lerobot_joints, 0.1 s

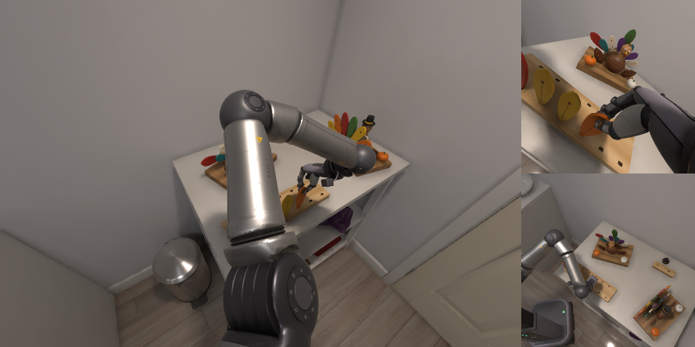R joints 137 52 -110 114 95 -94 -121, 25 -516 971, 18 18 -97, 71 -71 0, 1, tips 13 31 104, 20 44 106, 6 45 105, -8 34 51. Torso joints 779. Base. Head -78 45. Camera 66 -83 1454, 15 -69 -71, -98 -21 0
{"j1.pos": 137.4, "j2.pos": 52.3, "j3.pos": -109.8, "j4.pos": 113.6, "j5.pos": 95.3, "j6.pos": -93.7, "j7.pos": -121.4, "grip.pos": 1, "thumb_x.pos": 12.7, "thumb_y.pos": 30.8, "thumb_z.pos": 104.3, "index_x.pos": 20.1, "index_y.pos": 44.3, "index_z.pos": 105.5, "middle_x.pos": 5.9, "middle_y.pos": 44.6, "middle_z.pos": 105.4, "ring_x.pos": -8.4, "ring_y.pos": 34.0, "ring_z.pos": 50.8, "t1.pos": 778.9, "forward.pos": 0.0, "left.pos": 0.0, "turn_left.pos": 0.0, "pan.pos": -77.8, "tilt.pos": 45.0}

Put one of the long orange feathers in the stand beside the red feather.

{"j1.pos": 135.4, "j2.pos": 45.6, "j3.pos": -110.9, "j4.pos": 116.4, "j5.pos": 94.0, "j6.pos": -94.2, "j7.pos": -118.8, "grip.pos": 0, "thumb_x.pos": 14.6, "thumb_y.pos": 47.2, "thumb_z.pos": 98.8, "index_x.pos": 17.8, "index_y.pos": 35.6, "index_z.pos": 102.0, "middle_x.pos": 4.8, "middle_y.pos": 36.7, "middle_z.pos": 101.8, "ring_x.pos": -8.4, "ring_y.pos": 34.0, "ring_z.pos": 48.8, "t1.pos": 778.9, "forward.pos": 0.0, "left.pos": 0.0, "turn_left.pos": 0.0, "pan.pos": -77.7, "tilt.pos": 45.0}
